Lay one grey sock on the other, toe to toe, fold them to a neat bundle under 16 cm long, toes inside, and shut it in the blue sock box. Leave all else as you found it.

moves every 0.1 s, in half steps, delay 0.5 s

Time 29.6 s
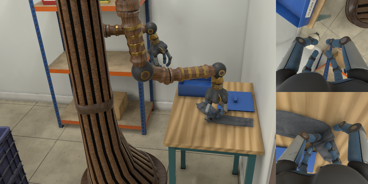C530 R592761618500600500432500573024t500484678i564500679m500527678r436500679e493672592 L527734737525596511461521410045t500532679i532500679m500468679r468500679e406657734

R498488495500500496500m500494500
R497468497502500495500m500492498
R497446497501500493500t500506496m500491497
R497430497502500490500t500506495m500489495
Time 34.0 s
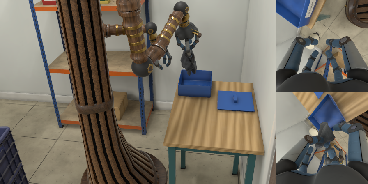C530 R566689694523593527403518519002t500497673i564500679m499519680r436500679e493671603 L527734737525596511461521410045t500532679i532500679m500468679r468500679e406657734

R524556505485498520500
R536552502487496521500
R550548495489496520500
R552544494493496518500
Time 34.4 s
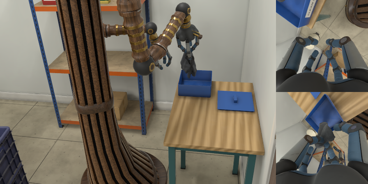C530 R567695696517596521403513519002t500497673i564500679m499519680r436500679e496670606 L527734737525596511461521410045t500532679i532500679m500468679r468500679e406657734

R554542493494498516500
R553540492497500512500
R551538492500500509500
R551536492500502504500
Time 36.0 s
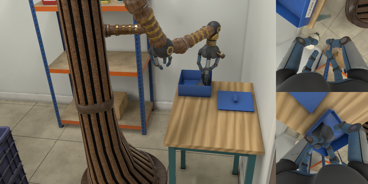C530 R593731696492600502403492524002t500498673i564500679m499519680r436500679e519659626 L527734737525596511461521410045t500532679i532500679m500468679r468500679e406657734

R471546509500510485500
R482546508501508488500
R489544505499506494500
R494534501500504500500
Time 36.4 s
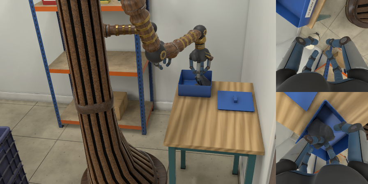C530 R583739700508600498406508533002t500498673i564500679m499519680r436500679e508664622 L527734737525596511461521410045t500532679i532500679m500468679r468500679e406657734

R497522499502500505500
R499508498504500505500
R499500498
hold
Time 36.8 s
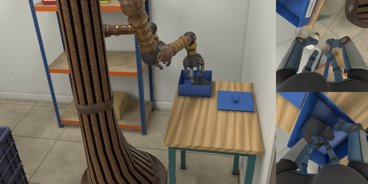C530 R578750702517598496410517539002t500497673i564500679m499519680r436500679e506665622 L527734737525596511461521410045t500532679i532500679m500468679r468500679e406657734

hold
Rt500490503m501506500
hold
Rt500490503
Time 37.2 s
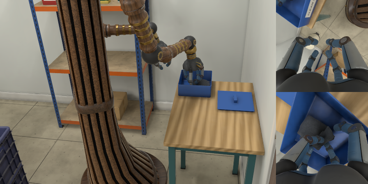C530 R578754703515599497410515541002t500497673i564500679m499519680r436500679e506664622 L527734737525596511461521410045t500532679i532500679m500468679r468500679e406657734

Rt500490502m500506500
Rt500490502m500506500
Rt500490502m500506500
Rt500490501m500506499
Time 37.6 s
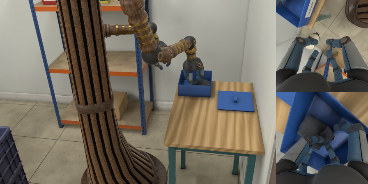C530 R578754703515599497410515541011t500491675i564500679m500522680r436500679e506664622 L527734737525596511461521410045t500532679i532500679m500468679r468500679e406657734

Rt500490501
Rt500490499
Rt500489500
Rt500488501
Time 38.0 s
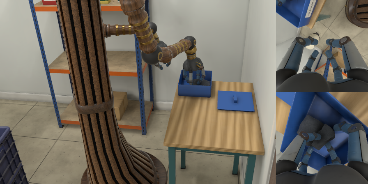C530 R578754703515599497410515541030t500479678i564500679m500529680r436500679e506664622 L527734737525596511461521410045t500532679i532500679m500468679r468500679e406657734

Rt500491501
hold
R499490498498498501500
R501476497499496503500
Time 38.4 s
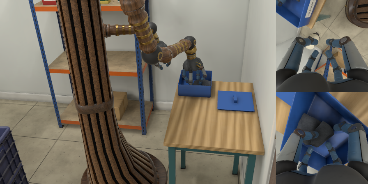C530 R578754703515599497410515541046t500467678i564500679m500532679r436500679e506664622 L527734737525596511461521410045t500532679i532500679m500468679r468500679e406657734

R503458497502494504500
R502458495501494502500e496502502
R500476496
hold
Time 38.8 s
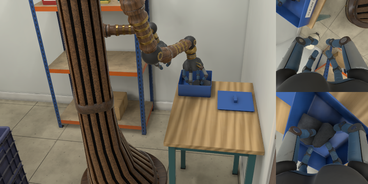C530 R578754703515599497410515541055t500458679i564500679m500532679r436500679e506664622 L527734737525596511461521410045t500532679i532500679m500468679r468500679e406657734

R499500498498500501500
hold
hold
R502476495501496502500
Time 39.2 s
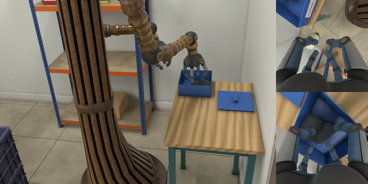C530 R578746702513599498408513537055t500458679i564500679m500532679r436500679e506665622 L527734737525596511461521410045t500532679i532500679m500468679r468500679e406657734

R505456491502490504500
R509448490500490504500
R509450490500490504500
R511450491500488504500
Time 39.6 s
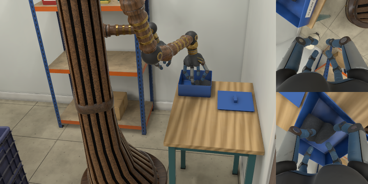C530 R578746702513599497408513537055t500458679i564500679m500532679r436500679e506665623 L527734737525596511461521410045t500532679i532500679m500468679r468500679e406657734

R510456489498488505500
R508474492500492504500
R502492495
hold
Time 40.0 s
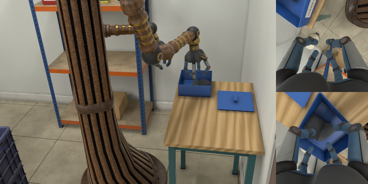C530 R580736701510599498405510530055t500458679i564500679m500533679r436500679e507665621 L527734737525596511461521410045t500532679i532500679m500468679r468500679e406657734

hold
R514498483
R535500465501500502500
R552504449502500504500
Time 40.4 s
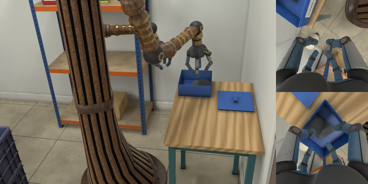C530 R582730700508600499403508524055t500458679i564500679m500532679r436500679e508664622 L527734737525596511461521410045t500532679i532500679m500468679r468500679e406657734

R563504439500500504500
R567504433500500504500
R568502432502498504500
R568504430502498504500
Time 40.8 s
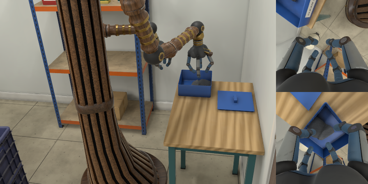C530 R585731696507600499403507524055t500458679i564500679m500533679r436500679e509664621 L527734737525596511461521410045t500532679i532500679m500468679r468500679e406657734

R570506432502500504500
R568514432
R565520434501500502500e538484501
R560530438
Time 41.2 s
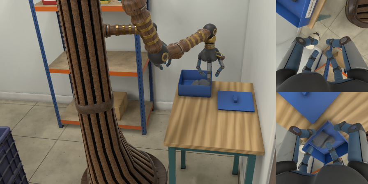C530 R598732684504600499403504524055t500458679i564500679m500533679r436500679e514663619 L527734737525596511461521410045t500532679i532500679m500468679r468500679e406657734

R556538444
R552542449
R543540454
R532534464499500498500
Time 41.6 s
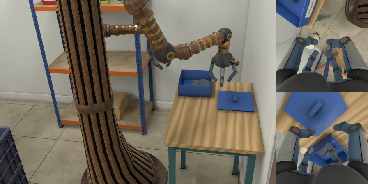C530 R616735668500600500403500523055t500458679i564500679m500533679r436500679e524660618 L527734737525596511461521410045t500532679i532500679m500468679r468500679e406657734

R522524475
R510510487
hold
hold
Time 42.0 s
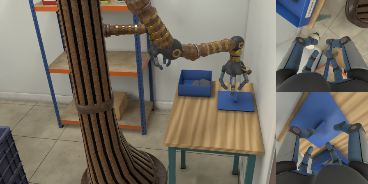C530 R626743658499600500403499523055t500458679i564500679m500533679r436500679e531657617 L527734737525596511461521410045t500532679i532500679m500468679r468500679e406657734

hold
R501510502t500502500i497500500m500497500r503500500
R502524505t500505500i495500500m500495500r505500500
R502532505
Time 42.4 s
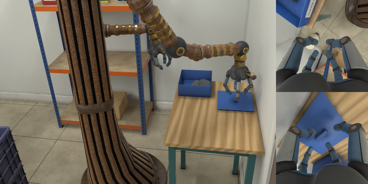C530 R631748654500600500403500523055t500458679i564500679m500533679r436500679e536654616 L527734737525596511461521410045t500532679i532500679m500468679r468500679e406657734

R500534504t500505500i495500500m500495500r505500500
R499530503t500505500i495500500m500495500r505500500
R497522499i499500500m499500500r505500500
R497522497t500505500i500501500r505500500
